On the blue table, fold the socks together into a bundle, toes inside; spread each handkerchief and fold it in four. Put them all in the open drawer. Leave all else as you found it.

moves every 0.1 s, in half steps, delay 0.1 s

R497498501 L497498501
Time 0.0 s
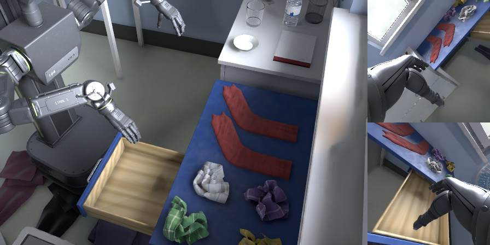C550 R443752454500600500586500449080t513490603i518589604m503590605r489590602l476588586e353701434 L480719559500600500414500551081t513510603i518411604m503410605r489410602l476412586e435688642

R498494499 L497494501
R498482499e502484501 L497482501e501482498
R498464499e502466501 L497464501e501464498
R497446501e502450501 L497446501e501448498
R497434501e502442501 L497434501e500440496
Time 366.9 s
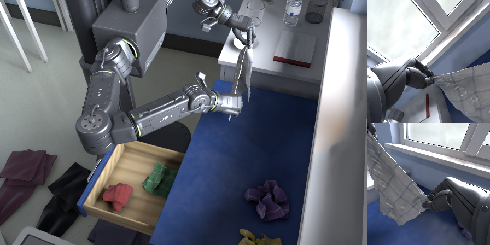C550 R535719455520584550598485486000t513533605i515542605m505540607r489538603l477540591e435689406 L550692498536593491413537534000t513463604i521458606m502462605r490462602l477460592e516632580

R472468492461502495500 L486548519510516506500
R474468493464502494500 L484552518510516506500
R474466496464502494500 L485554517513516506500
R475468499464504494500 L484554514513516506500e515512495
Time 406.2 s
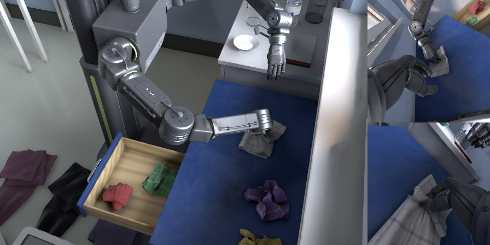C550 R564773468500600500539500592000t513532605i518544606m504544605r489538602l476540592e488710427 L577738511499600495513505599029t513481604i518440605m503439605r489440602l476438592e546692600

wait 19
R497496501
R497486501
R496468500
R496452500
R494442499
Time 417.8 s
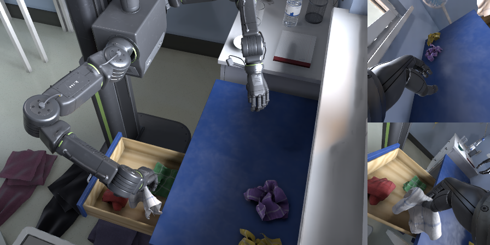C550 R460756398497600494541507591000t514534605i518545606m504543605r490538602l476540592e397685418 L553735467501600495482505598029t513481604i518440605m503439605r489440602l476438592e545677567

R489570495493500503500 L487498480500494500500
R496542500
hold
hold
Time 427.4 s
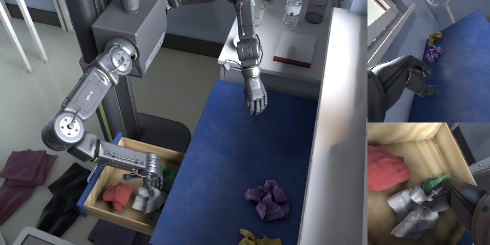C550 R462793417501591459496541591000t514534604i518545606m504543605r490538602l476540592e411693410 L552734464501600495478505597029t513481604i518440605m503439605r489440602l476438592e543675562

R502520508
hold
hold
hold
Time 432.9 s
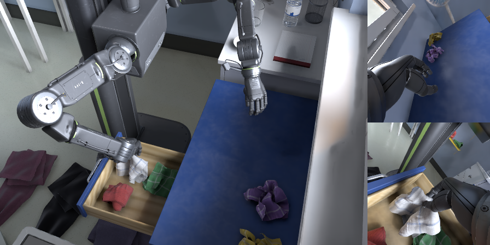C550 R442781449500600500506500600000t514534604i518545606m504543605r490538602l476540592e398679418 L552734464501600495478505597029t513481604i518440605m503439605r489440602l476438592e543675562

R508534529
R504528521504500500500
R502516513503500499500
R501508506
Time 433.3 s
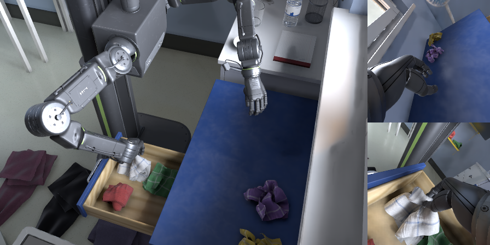C550 R443786453500600503506497600000t514534604i518545606m504543605r490538602l476540592e402684415 L552734464501600495478505597029t513481604i518440605m503439605r489440602l476438592e543675562

hold
hold
R499498502
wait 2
R499504502
R501512503500502500500
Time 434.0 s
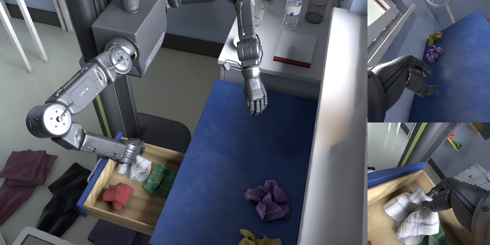C550 R443787453500600503506497600000t514534604i518545606m504543605r490538602l476540592e403685414 L552734464501600495478505597029t513481604i518440605m503439605r489440602l476438592e543675562

R500524504
R500532507500504500500
R500538507
R500542507500504500500
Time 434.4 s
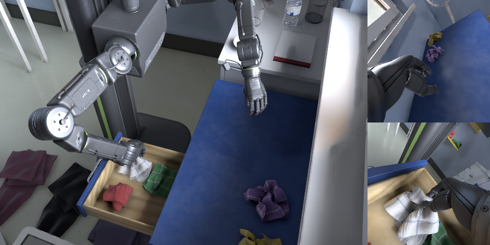C550 R444790454500600504507496600000t514534604i518545606m504543605r490538602l476540592e404688413 L552734464501600495478505597029t513481604i518440605m503439605r489440602l476438592e543675562

R500538507
R499530506500504500500
R500518504
hold
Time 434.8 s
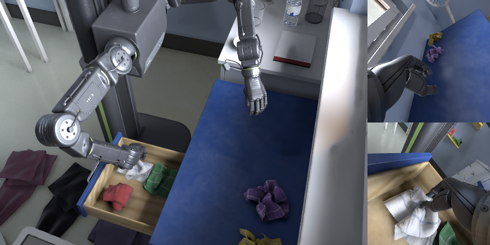C550 R444797455500600504509496600000t514534604i518545606m504543605r490538602l476540592e408693411 L552734464501600495478505597029t513481604i518440605m503439605r489440602l476438592e543675562

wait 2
Rm500494497
Rt501517493i499489496m500497498r500502501l500502500
Rt500504497i499499498m500505499r500508501l499509501
R500500500t499491500i500509499m500512500r499518502l499515501
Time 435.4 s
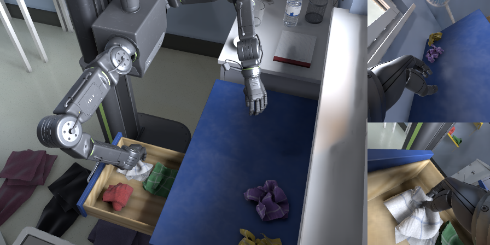C550 R444798455500600504510496599000t514535604i518546606m504543605r490539602l476540592e408693411 L552734464501600495478505597029t513481604i518440605m503439605r489440602l476438592e543675562

Rt499488500i500513500m500513500r500513500l500515500
Rt499485501i500511499m500510501
R499498502t500492501i500505500r501505499l501505499
Rt500497500m500501500
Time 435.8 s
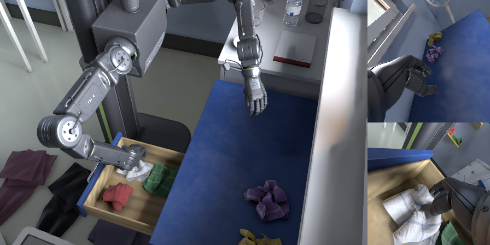C550 R444798455500600504510496599018t513525604i518556606m504555605r489553603l476556592e408694411 L552734464501600495478505597029t513481604i518440605m503439605r489440602l476438592e543675562

Ri500499500
Rt500501500r500501500
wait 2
R498498499
hold
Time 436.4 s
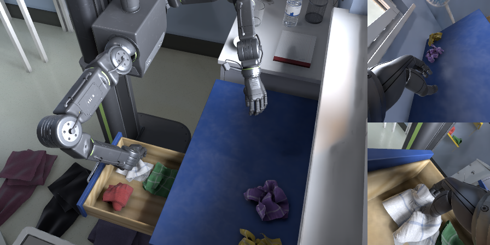C550 R444798455500600504510496599021t513522605i518557605m504556605r490557602l476558592e408693411 L552734464501600495478505597029t513481604i518440605m503439605r489440602l476438592e543675562

R498494499
R498484499
R498474499
R499460497498502499500
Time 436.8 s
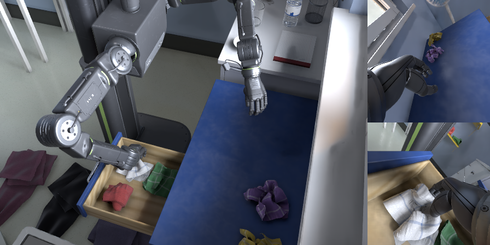C550 R444796454500600504510496599021t513522605i518556605m504556605r490557602l476558592e408693411 L552734464501600495478505597029t513481604i518440605m503439605r489440602l476438592e543675562

R499446497498504499500
R501436491498510499500
R502430485500518500500
R507434474500522500500
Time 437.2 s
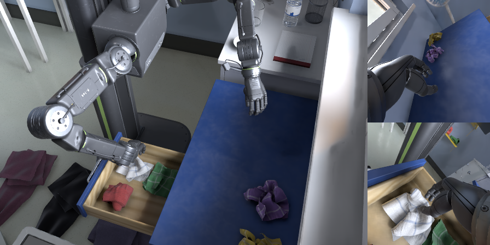C550 R444788453501600503513497599021t513522605i518556605m504556605r490557602l476558592e403686414 L552734464501600495478505597029t513481604i518440605m503439605r489440602l476438592e543675562

R510440464500524500500
R512454461500522500500
R510468464500518500500
R507482476500512500500
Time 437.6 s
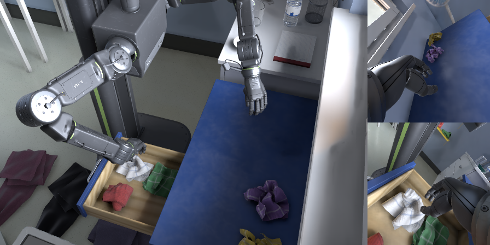C550 R445779447501600503526497597021t513522605i518556605m504556605r490557602l476558592e397678419 L552734464501600495478505597029t513481604i518440605m503439605r489440602l476438592e543675562

R503492488
hold
hold
hold
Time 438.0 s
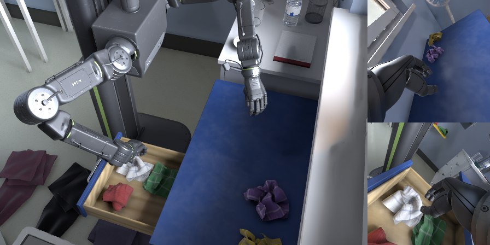C550 R446777445501600503529497596021t513522605i518556605m504556605r490557602l476558592e395677420 L552734464501600495478505597029t513481604i518440605m503439605r489440602l476438592e543675562

R497498498500508500500
R496500495500516500500
R492500490500528500500
R490502489500536500500
R486502489500542500500
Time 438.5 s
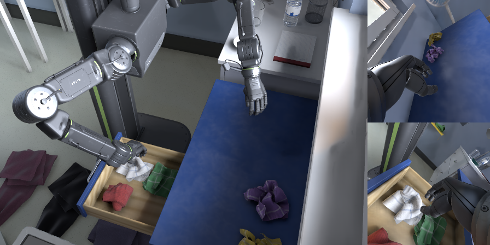C550 R446777444501600503536497593021t513522605i518556605m504556605r490557602l476558592e394676421 L552734464501600495478505597029t513481604i518440605m503439605r489440602l476438592e543675562

R486502489500544500500
R486504492500544500500
R488504493500544500500
R489506495500544500500
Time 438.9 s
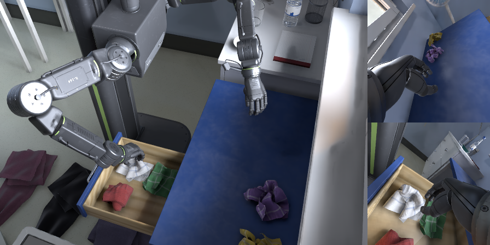C550 R444778442502600503558497582021t513522605i518556605m504556605r490557602l476558592e390675425 L552734464501600495478505597029t513481604i518440605m503439605r489440602l476438592e543675562

R488506497500544500500
R488506500500544500500
R489508503500544500500
R488510504498544499500
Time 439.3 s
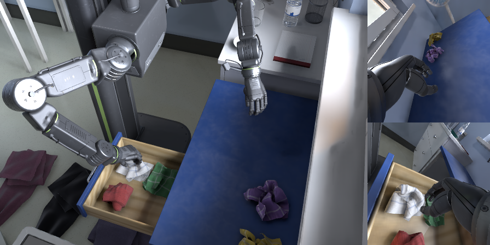C550 R442779441502600503576497565021t513522605i518556605m504556605r490557602l476558592e385674429 L552734464501600495478505597029t513481604i518440605m503439605r489440602l476438592e543675562

R488514504498544499500e460518539
R489516507500544500500
R489518507500544500500
R489520507500544500500
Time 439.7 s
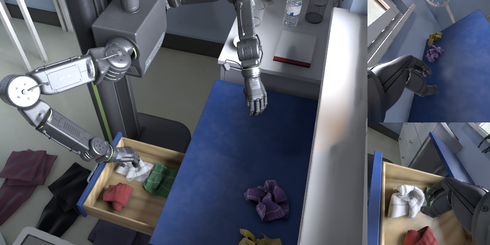C550 R440781441503600501590497544021t513522605i518556605m504556605r490557602l476558592e379677435 L552735464501600495478505597029t513481604i518440605m503439605r489440602l476438592e543675562

R488524509500544500500
R489526510500544500500
R488528512500542500500
R489524510500536500500
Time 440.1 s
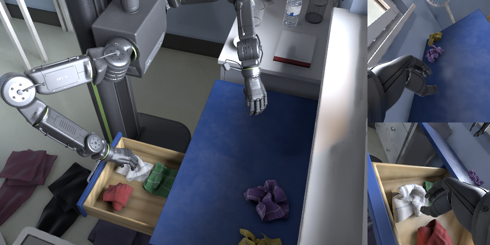C550 R438785442503600501598497520021t513522605i518556605m504556605r490557602l476558592e374681441 L552734464501600495478505597029t513481604i518440605m503439605r489440602l476438592e543675562

R492518509500526500500
R497510505500516500500
R498504503
hold
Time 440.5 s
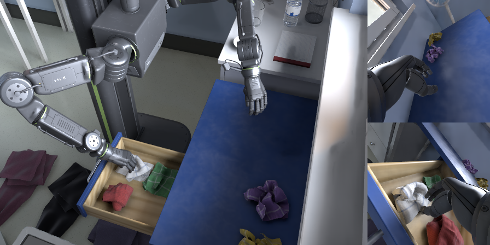C550 R437789443503600500600497502021t513522605i518556605m504556605r490557602l476558592e370685445 L552734464501600495478505597029t513481604i518440605m503439605r489440602l476438592e543675562

hold
hold
R499506502
R499514502498500499500
R500522500
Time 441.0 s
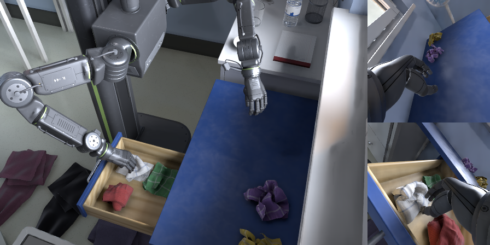C550 R437789444503600501600497501021t513522605i518556605m504556605r490557602l476558592e370686445 L552734464501600495478505597029t513481604i518440605m503439605r489440602l476438592e543675562

R498518499
hold
R499504502
hold
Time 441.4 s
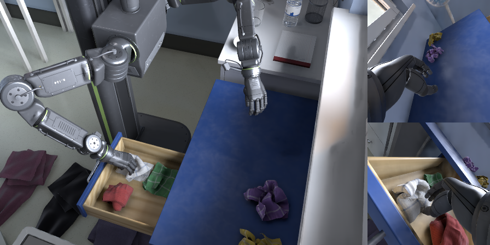C550 R437792443504600500600496501021t513522605i518556605m504556605r490557602l476558592e370689446 L552734464501600495478505597029t513481604i518440605m503439605r489440602l476438592e543675562

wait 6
R500500500
hold
hold
hold
Rt500497500i500503500m500503500r500503500l500503500
R502498501t500491500i500508500m500508500r500508500l500509500
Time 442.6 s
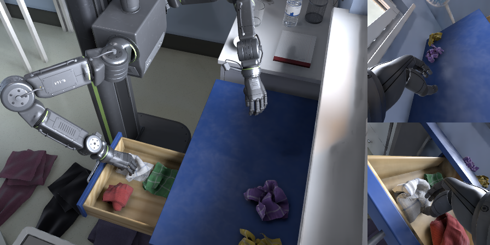C550 R437793443504600500600496501021t513522605i518557605m504556605r490557602l476558592e370689445 L552734464501600495478505597029t513481604i518440605m503439605r489440602l476438592e543675562

R504500500t500486500i500514500m500514500r500512500l500514500
R506500501t500483500i500517500m500517500r500514500l500516499
R504500500t500482500i500518500m500518500r500517500l500516497
Rt500483499i500514500m500517500r500518500l500513496
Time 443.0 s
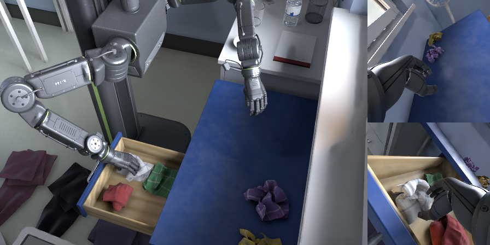C550 R438793443504600500600496501052t513508605i518572605m504572605r490570603l476574591e370690444 L552734464501600495478505597029t513481604i518440605m503439605r489440602l476438592e543675562

Ri500509500m500511500
Ri500505500l500504498
hold
Rt500499500i500501500
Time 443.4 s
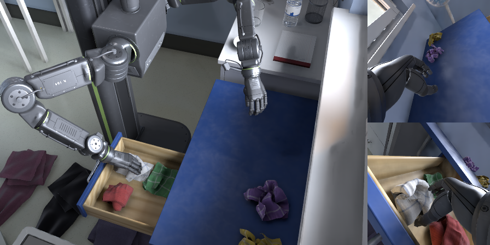C550 R438793443504600500600496501079t513494604i518585605m504585605r490586603l476584588e370690444 L552734464501600495478505597029t513481604i518440605m503439605r489440602l476438592e543675562

hold
R501496503t500508501i500495500m500495500r500496500l501495502
R498492503499500502500t500514501i500489500m500489500r500490500l501490504
R498486503i500489500m500488500r500489500l500489503
R495482504t500510500i500490500m500488500r500489500l500488501
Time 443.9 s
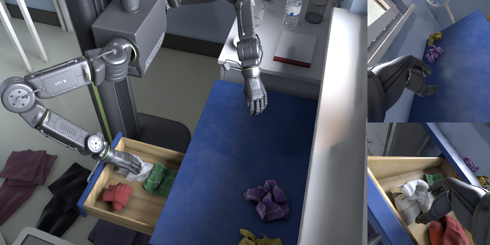C550 R438792443503600500600497501063t513502605i518577606m504579605r490579603l477576591e371689444 L552734464501600495478505597029t513481604i518440605m503439605r489440602l476438592e543675562

R497478505t500510500i500489500m500488500r500489500l499490500
R495478504t500511500i500490500m500488500r500489500
R495478504t500510500i500490500m500488500r500488500l499493499
R496478502t500510500m500495500r500489500l500497500
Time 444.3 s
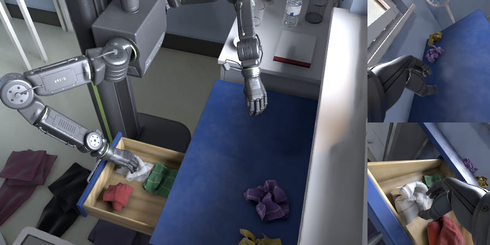C550 R437789443503600500600497501038t512514605i518565606m504564605r490566603l477564592e371686444 L552734464501600495478505597029t513481604i518440605m503439605r489440602l476438592e543675562

R496480502t500504500i500494500m500495500r500494500l500496500
R496480502t500504500i500495500m500496500r500496500
R496482502t501505498i500495499m500496499l500498500
Rt500502500i500498500m500498500
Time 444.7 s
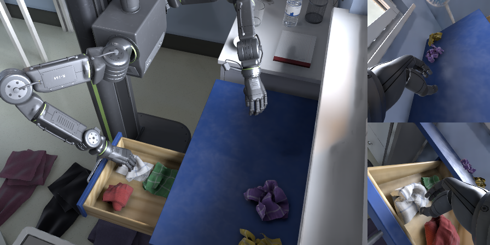C550 R437786443503600500600497501024t513521605i518558606m504557605r490558603l476559592e370682446 L552734464501600495478505597029t513481604i518440605m503439605r489440602l476438592e543675562

Rt500501500i500499500
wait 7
R499504502 L499504502
R499516502e500518500 L499516502e500518500
R499536502e500538500 L499536502e500536500
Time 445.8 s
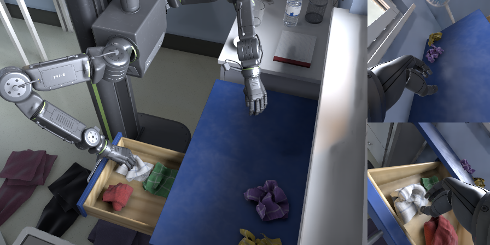C550 R437785443503600500600497501021t513523605i518556606m504556605r490557603l476559592e370681447 L552735464501600495478505597029t513481604i518440605m503439605r489440602l476438592e543675562

R499552502e501554498 L499552502e500552500
R501560503e499562497 L499560502e501558498
R501558503e499560497 L499558502e501556498
R499548502e500550500 L498548503e500550500
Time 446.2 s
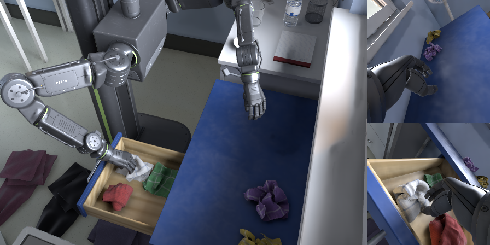C550 R437793443503600500600497501021t513523605i518556606m504556605r490557603l476559592e370689446 L552742464501600495478505597029t513481604i518440605m503439605r489440602l476438592e543682562

R499530502e501530503 L498528503e499536502
hold
L499502502
hold
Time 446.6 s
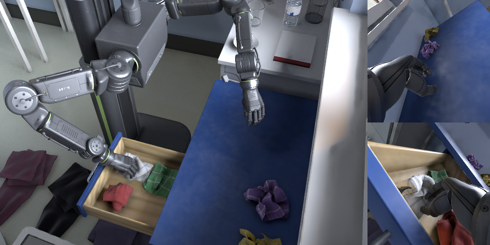C550 R437799444503600500600497501020t513523605i518556606m504556605r490557603l476559592e370695447 L551748464501600495478505597029t513481604i518440605m503439605r489440602l476438592e543689562

hold
hold
Rm499500500
R499500502501500498500i500501500
R497502501501500494500
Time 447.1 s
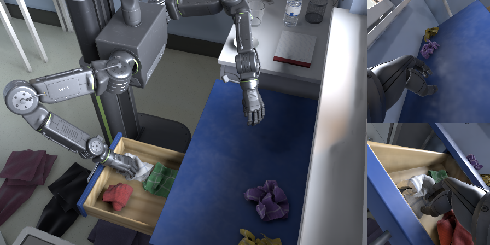C550 R437799444503600500600497501020t513523605i518556606m503556605r490557603l476559592e370695447 L551748464501600495478505597029t513481604i518440605m503439605r489440602l476438592e543689562

R497504501502500489500
R497504501500500488500
R499502502500500488500i500501500
R499500502
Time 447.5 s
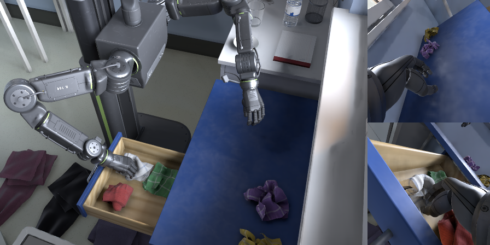C550 R437799444508600500600492501021t513523605i518556605m503556605r490557603l476559592e367698452 L551748464501600495478505597029t513481604i518440605m503439605r489440602l476438592e543689562

R499500502
Rm501501500
hold
hold
R502500501499500502500t500495500i500505500m500505500r500504500l500504500
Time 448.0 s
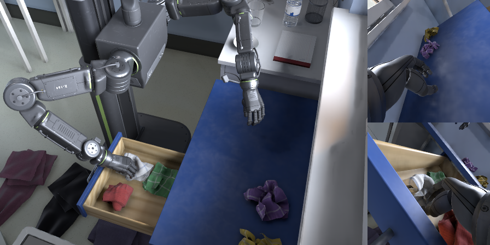C550 R437799444511599500599489501021t513523605i518557605m504556605r490557603l476559592e365700455 L551748464501600495478505597029t513481604i518440605m503439605r489440602l476438592e543689562

R506500501498500503500t500490499i499512499m500512499r500510500l500510500
R508500502t500485500i499519499m500520499r500514500l500515500
R508500502500500504500t500479499i499525498m500524498r500516500l501514499
R508500502t500475499i500520499m500518500r500517500l501513497
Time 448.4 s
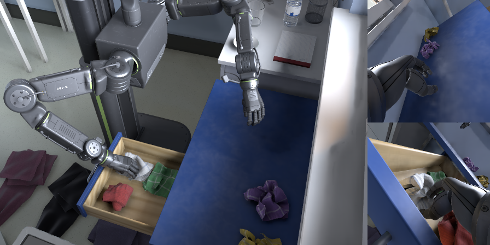C550 R438799444509600500600491501046t513512605i517571605m504571605r490568603l476571592e366700453 L551748464501600495478505597029t513481604i518440605m503439605r489440602l476438592e543689562

R506500501t500474496i501511500m500511500r500515499l501511496
R509500501501500503500t501480495i501503501m500504501r500511499
R509500501l499505497
R509500501500500504500t500503501r500502500
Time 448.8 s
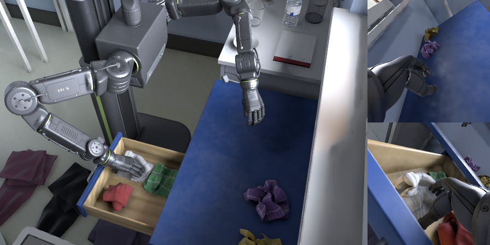C550 R439800444507600500600493501080t513485601i518586605m504585605r490585602l477582589e368699449 L551748464501600495478505597029t513481604i518440605m503439605r489440602l476438592e543689562

R508498502t500509504
R508498502
R508498502499500502500t500506502
R508500502i500497501m500498501r500498500l500502499
